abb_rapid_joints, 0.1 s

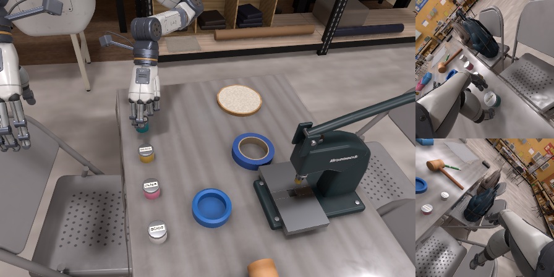R joints 92 18 -82 88 -123 85 -110, 531 3 218, 0 0 -100, 100 0 0, 96, tips 15 -12 123, 21 106 124, 4 106 125, -13 107 122, -28 104 102. L joints -6 53 -10 132 36 -69 25, 370 212 50, 0 1 -100, -97 25 0, 52, tips 15 -14 124, 24 -80 125, 7 -80 125, -10 -41 66, -21 -39 60. Torso joints 516. Camera 1001 202 628, -65 21 -73, 24 97 7
T_ROB_R: MoveAbsJ [91.6,17.8,-82.5,88.3,-123.5,85.1,-110.3], vmax, fine, tool0;
T_ROB_R: g_MoveTo 96.0;
T_ROB_R: Set_thumb [14.9,-12.0,123.1];
T_ROB_R: Set_index [21.1,105.6,124.2];
T_ROB_R: Set_middle [3.9,106.3,125.3];
T_ROB_R: Set_ring [-12.6,106.7,121.6];
T_ROB_R: Set_little [-28.2,104.3,102.2];
T_ROB_L: MoveAbsJ [-5.7,52.9,-9.8,131.6,36.3,-69.3,24.9], vmax, fine, tool0;
T_ROB_L: g_MoveTo 51.8;
T_ROB_L: Set_thumb [15.1,-13.5,124.3];
T_ROB_L: Set_index [23.6,-80.1,125.4];
T_ROB_L: Set_middle [6.7,-80.5,125.2];
T_ROB_L: Set_ring [-9.9,-40.6,65.9];
T_ROB_L: Set_little [-21.3,-39.1,59.7];
Set_torso [516.4];

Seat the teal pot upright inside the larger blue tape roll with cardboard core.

T_ROB_L: MoveAbsJ [-7.3,51.6,-11.1,129.5,33.9,-66.4,24.1], vmax, fine, tool0;
T_ROB_L: g_MoveTo 51.9;
T_ROB_L: Set_thumb [15.2,-13.6,124.3];
T_ROB_L: Set_index [23.6,-80.3,125.4];
T_ROB_L: Set_middle [6.8,-80.7,125.2];
T_ROB_L: Set_ring [-10.0,-41.0,66.0];
T_ROB_L: Set_little [-20.6,-39.1,59.7];
